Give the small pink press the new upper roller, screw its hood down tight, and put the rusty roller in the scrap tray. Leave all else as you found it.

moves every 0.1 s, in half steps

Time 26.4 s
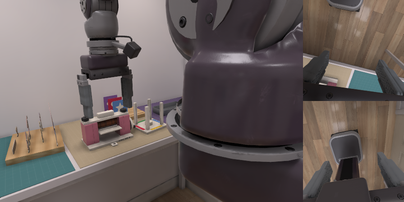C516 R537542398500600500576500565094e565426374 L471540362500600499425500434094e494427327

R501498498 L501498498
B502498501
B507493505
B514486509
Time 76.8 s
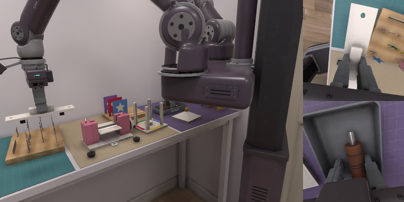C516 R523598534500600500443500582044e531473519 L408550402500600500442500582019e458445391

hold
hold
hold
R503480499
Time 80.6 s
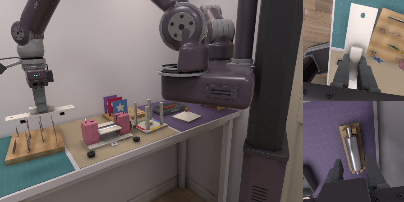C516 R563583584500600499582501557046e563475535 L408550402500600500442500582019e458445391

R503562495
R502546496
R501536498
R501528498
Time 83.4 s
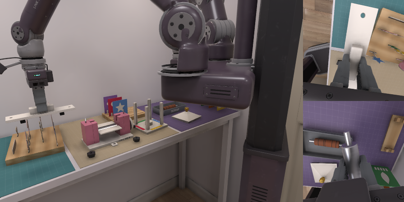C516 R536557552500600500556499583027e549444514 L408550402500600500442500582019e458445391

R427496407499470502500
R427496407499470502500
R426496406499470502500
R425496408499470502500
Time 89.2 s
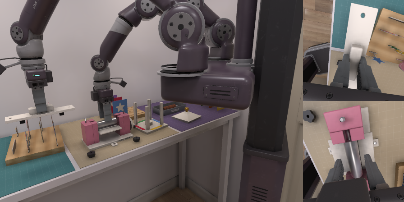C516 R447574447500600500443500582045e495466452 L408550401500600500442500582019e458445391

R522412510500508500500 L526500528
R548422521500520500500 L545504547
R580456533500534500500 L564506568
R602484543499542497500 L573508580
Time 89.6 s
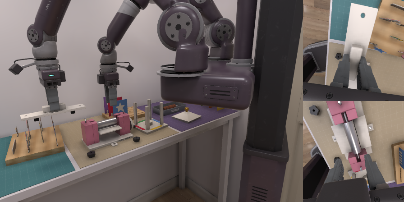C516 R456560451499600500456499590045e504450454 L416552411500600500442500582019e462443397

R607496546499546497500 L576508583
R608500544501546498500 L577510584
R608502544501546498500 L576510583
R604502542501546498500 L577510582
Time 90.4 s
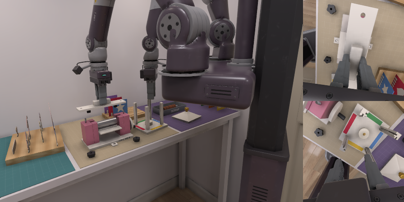C516 R497559467499600500515500599045e522437464 L446559444499600499442501582019e475443418

R512500504501506498500 L509538509
L502532501
hold
hold
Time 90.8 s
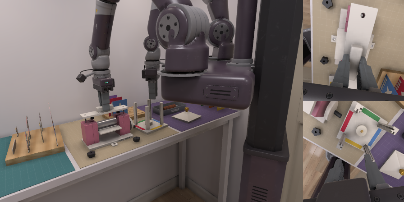C516 R498560468500600500518500598045e522436465 L447565445500600500442500582019e474448421

hold
hold
R503498499 L501498498
hold
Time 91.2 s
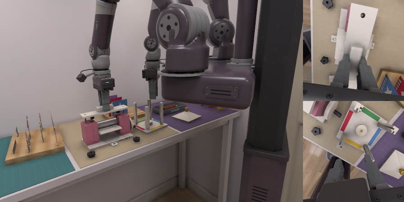C516 R498559468500600500518500598045e522436465 L447565445500600500442500582019e474447421

L499498497
hold
L501498498
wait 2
L503504499
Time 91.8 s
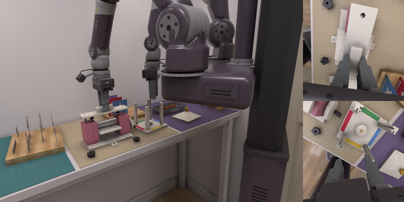C516 R498559468500600500518500598045e523436465 L447565445500600500442500582019e473448420

L503512499
L502516501
L501514498
L500510500
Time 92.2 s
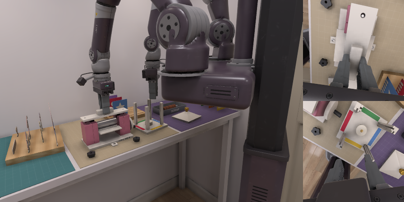C516 R498559468500600500518500598045e523436465 L447568445500600499442500582019e472450422

L498506499
L499502497
L503500495
L505502496
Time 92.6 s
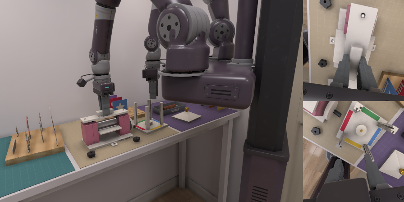C516 R499559468500600500518500598045e523436465 L447569445500600500442500582019e472451422

L505502498
L504502502
L500502504
L499504502
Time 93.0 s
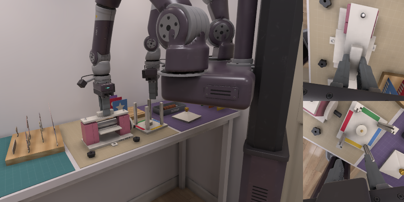C516 R498559468500600500518500598045e523436465 L447570445500600499442501582019e472451422

L499510497
hold
hold
L501502498500500500523
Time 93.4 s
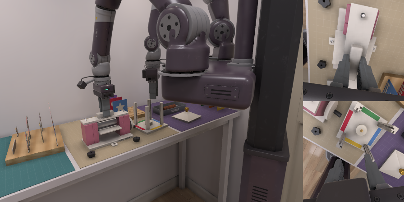C516 R499559468500600500518500598045e522436465 L447571445500600500442500582019e471452423

hold
hold
hold
L504494497
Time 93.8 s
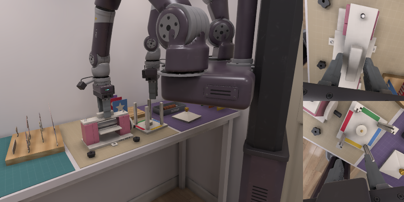C516 R498559468500600500518500598045e523436465 L447572445500600500442500582042e471453423

L504478497
L504460497500498500500
L498454490500488500500
R500500496500504500500 L495458475500474500500
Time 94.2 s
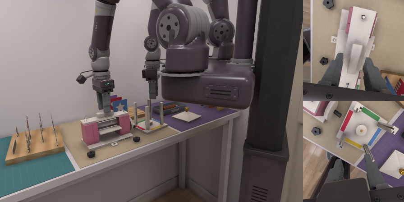C516 R498559468500600500518500598045e523436465 L447565444500600500439500579042e473447420

R488502480500516500500 L491474452500450500500
R473504461500532500500 L487490432500430500503
R459506437500548500500 L483498421500420500500
R447508422499560502500 L482500418500418500500
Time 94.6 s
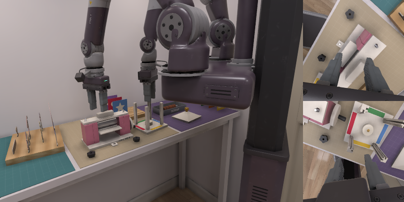C516 R493561460501600500540500592045e519438459 L444562431500600500409500542045e472443411

R445512416499566502500 L482502418500418500500
R447520417499566502500 L485508422500416500500
R456546434499554502500 L487534434500420500500
R470572454499538502500 L490566451500426500500
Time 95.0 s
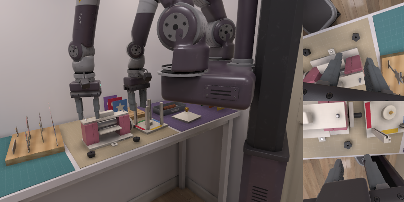C516 R481567443500600501577499564045e511447449 L440565414500600501402500480045e467444402

R485588476497520501500 L494588477498440499500
R497590494 L499596493498454499500
R502572501 L502580501499468502500
R504548502 L504556502501480503500
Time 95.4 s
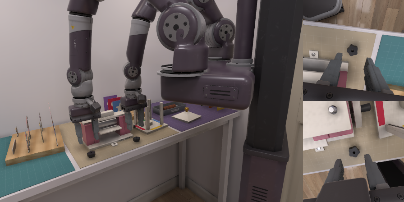C516 R478585440501600500583499556045e502462445 L439584411501600500416500446045e457460404

R506524501 L504528500501490503500
R504506500
hold
hold
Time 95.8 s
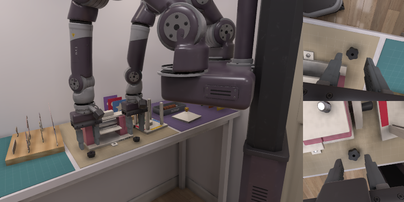C516 R479588440500600500582500557045e501465445 L439588411500600500419500442045e456463404

hold
hold
L504498502
L505498503
hold
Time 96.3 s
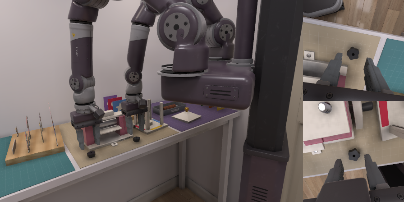C516 R479588440500600500582500557045e501465445 L439588411500600500418500442045e456463405

hold
hold
R504514502 L502512501
R504528502 L504526500
R504530502 L504530500
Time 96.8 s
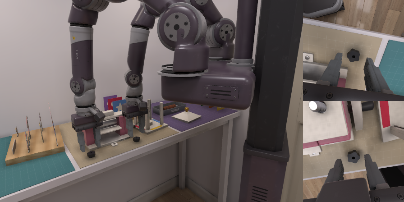C516 R479592441500600500582500557045e500468445 L440591411500600500418500442045e455466405

R502526501 L502526501
R502524501 L502524501
R502522501 L502520501
R504512502 L503512499
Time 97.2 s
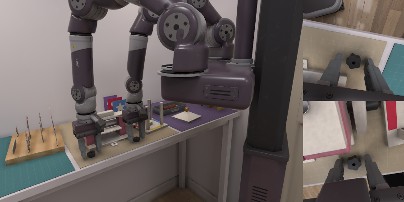C516 R479598441500600500582500557045e499473444 L440597411500600500418500442045e454471406

L502502501
R503498499
hold
hold
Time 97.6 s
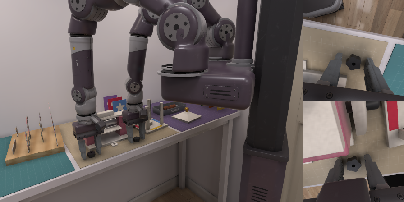C516 R479598441500600500582500557045e499473444 L440598411500600500418500442045e453472406

R502500501500500500460 L502498501500500500460
R502500501500500500460 L502498501500500500460
R502498501502500501461 L502498501500500500469
hold
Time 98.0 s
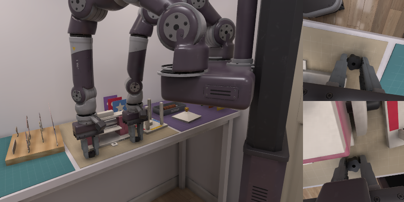C516 R479598441500600500582500557028e499474444 L440598411500600500418500442027e453472406

L503498499
hold
hold
hold
R502474501 L502472501500498500500
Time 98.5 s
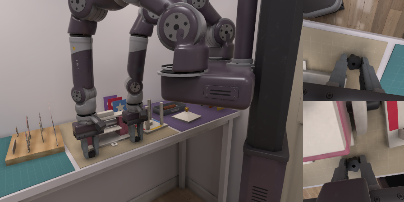C516 R479598441500600501582500557028e499474444 L440598411500600500418500442027e453472406

R502448501499494502500 L502446501500492500500
R504438500500466500500 L504432502500464500500
R504438500501438498500 L504430500500430500500
R503434499501416498500 L502426501501408498500
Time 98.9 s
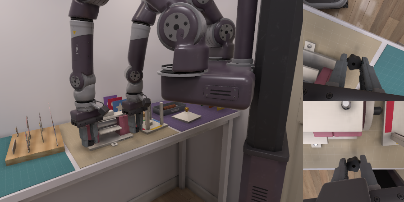C516 R479586441499600500566500575028e502462445 L440584411499600500438500422027e458459404

R502430501500402500500 L502422501501396498500
R504428502500398500500 L502422501501392498500
R504430502501398498500 L504424502501392498500
R500436504501396498500 L501438512501390498500
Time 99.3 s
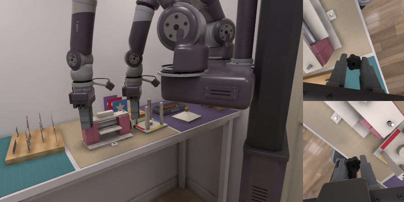C516 R479570441499600500495500600028e509450447 L440568412499600500514500401027e465446401

R495446509501396498500 L494458524501390498500
R485464519501398498500 L486474535501392498500
R480482528500398500500 L481484540501392498500
R477488531502396501500 L482488542502392501500
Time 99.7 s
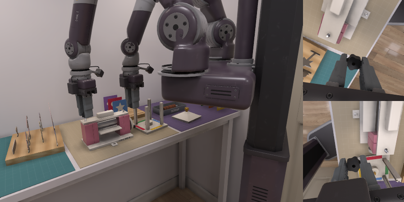C516 R476562445500600499425501567028e511445450 L437561418500600500583499444027e467443404

R476488532502396501500 L485490542502392501500
R480490533502396501500 L486488540502392501500
R479490532501396503500 L486488540502392501500
R476488532500396500500 L486488540502400501500
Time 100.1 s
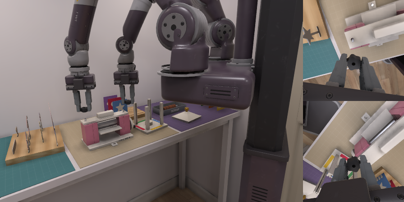C516 R470560452500600500400500493028e510445455 L433559427500600500597500523027e467444408

R477490531500398500500 L487490534501412498500
R480492528502408501500 L492492523501436498500
R482490525501420503500 L495494513502462501500
R489492517500444500500 L499496506501482503500
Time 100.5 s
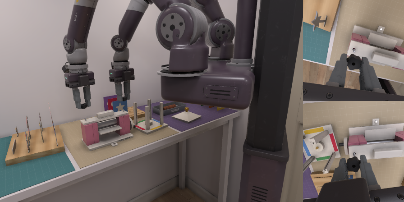C516 R465558458500600500429500430028e508445458 L430558433500600500574500567027e467445410

R495496509500468500500
R498498504502484501500
hold
hold
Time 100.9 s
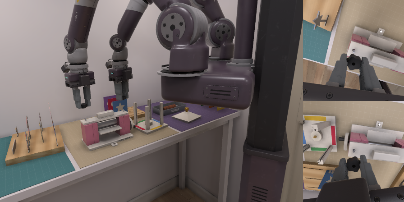C516 R464558459500600501440501420028e508445459 L430558433500600500573500569027e467445410

hold
R504520500 L504518500
R504540500 L504538500
R501540498499500502500 L504540502
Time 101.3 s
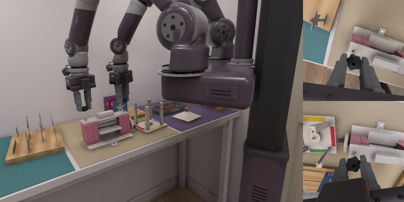C516 R465562459500600501440501420028e505448459 L430562433500600500573500569027e465448412

R503530499 L502530501
R503522499 L503522499
R503520499 L505518498
R503520499 L504518500
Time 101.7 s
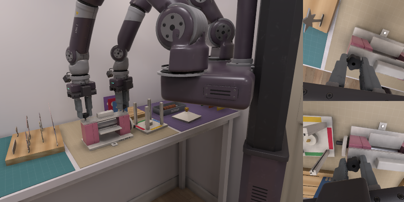C516 R464569459500600500440500420028e503453459 L431568433500600500573500569027e463452413

R504518502 L502518501
R502512501
L503502499
hold
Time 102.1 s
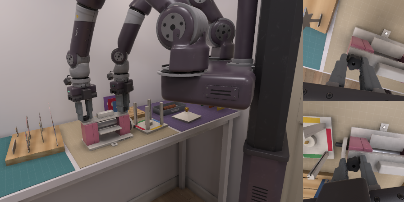C516 R465571459500600500440500420028e502454459 L430570433500600500573500569027e462454413

hold
R502502501500550500500 L502502501500550500500
R502502501500600500500 L502502501500600500500
R502502501498616499500 L502502501499616502500
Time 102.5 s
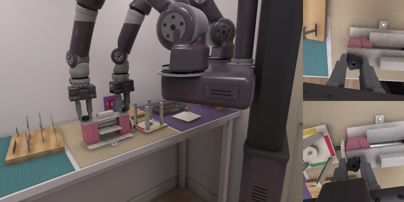C516 R465571459500600500415500447028e502454459 L430570433500600500593500538027e462454413

R502502501497618501500 L502502501499616502500
R502502501500618500500 L502502501499618502500
R502502501500618500500 L502502501499618502500
R502502501500618500500 L502502501499618502500
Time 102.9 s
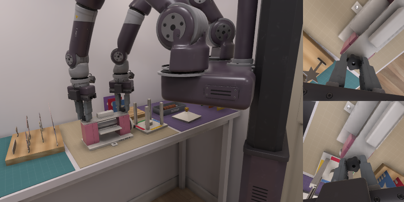C516 R464571459500600500405500532028e502454459 L430570433501600500588500452027e462454413

R502502501500618500500 L502502501499618502500
R502502501499618502500 L502502501498618504500
R502502501500618500500 L502502501498618504500
R502502501500618500500 L502502501499618502500
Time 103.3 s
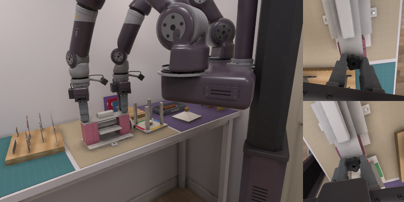C516 R464571459500600500466500594028e502455459 L430571433500600500517500402027e462454413

R502502501499618502500 L502502501500618500500
R504502502497618501500 L502502501499618502500
R504502502498620499500 L502502501499618502500
R502502501500620500500 L503502499499618502500
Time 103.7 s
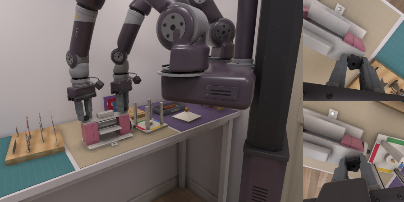C516 R464571459500600500553500585028e502455459 L430571433500600500434500425027e462454413

R502502501500618500500 L503502499499618502500
R502502501497618501500 L503502499497618501500
R502502501499618502500 L503502499497620501500
R502502501500618500500 L503502499498620504500
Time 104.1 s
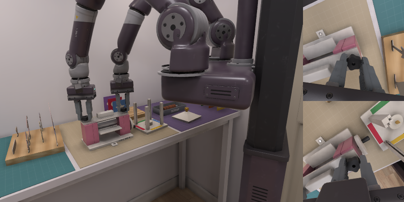C516 R464571459500600500599500512027e502455459 L430571433501600500400501505027e462454413

R502502501500618500500 L503502499498618504500
R502502501499618502500 L503502499499618502500
R502502501499618502500 L503502499499618502500
R502502501500618500500 L503502499499618502500
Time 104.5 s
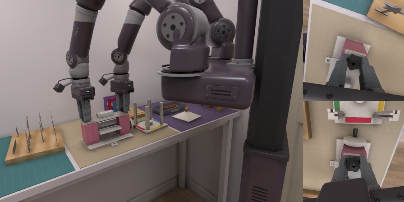C516 R465571459500600500572500430027e502455459 L430571433501600500441500581027e462454414

R502502501500610500500 L503502499499610502500
R502502501500570500500 L503502499499568502500
R502502501500524500511 L503502499499524502510
R502502501500504500500
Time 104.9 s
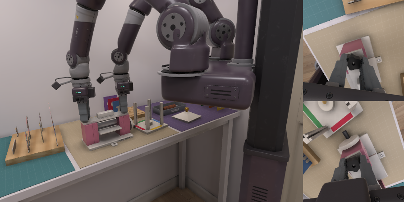C516 R465571459500600500527500404038e502455459 L430571433500600500490500600027e462454414

hold
hold
R503496499500492500500 L503496499502492501500
R503498499500450500500 L503496499502452501500
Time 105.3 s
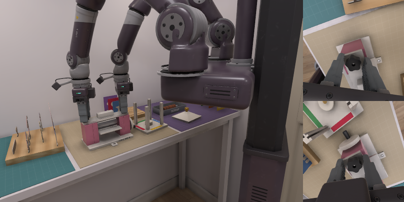C516 R465572459500600500529500404038e502455459 L430571433500600500488500599037e462454413

R503498499499406502500 L502498501500406500500
R502498501499388502500 L502498501501386498500
R502498501500384500500 L502498501501384498500
R503498499500384500500 L503498499500384500500
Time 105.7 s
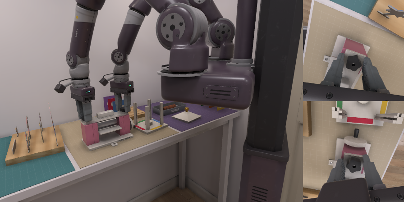C516 R465571459500600500588500453038e502455459 L430571433500600500421500561037e462454413

R503498499500384500500 L503498499500384500500
R502498501502382501500 L503498499500384500500
R502498501502382501500 L502498501501382498500
R503498499500384500500 L502498501503382499500
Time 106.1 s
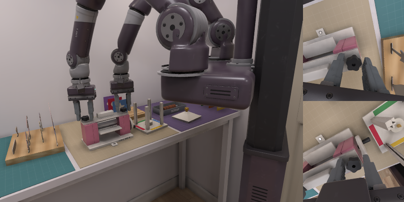C516 R464571459500600500592500540038e502454459 L430571433500600500403500476037e462454413

R503498499500384500500 L503498499502384501500
R502498501500384500500 L503498499500384500500
R502498501500384500500 L502498501501384498500
R503498499500384500500 L502498501501384498500
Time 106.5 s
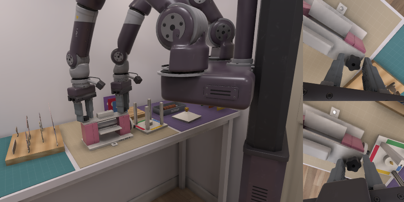C516 R464571459500600500526500597038e502454459 L430571433500600500458500409037e462454413

R503498499500384500500 L503498499500384500500
R502498501502382501500 L503498499500384500500
R502498501502382501500 L502498501502382501500
R503498499500384500500 L502498501502382501500
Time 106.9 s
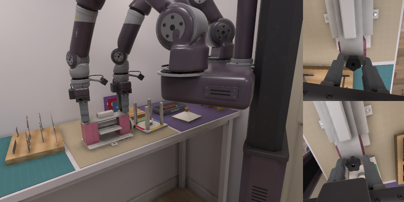C516 R464571459500600500441500580038e502454459 L430571433500600500545500411037e462454413

R503498499500384500500 L503498499501384498500
R502498501500384500500 L503496499501384498500
R502498501500384500500 L502496501502384501500
R503498499502384501500 L502498501502384501500
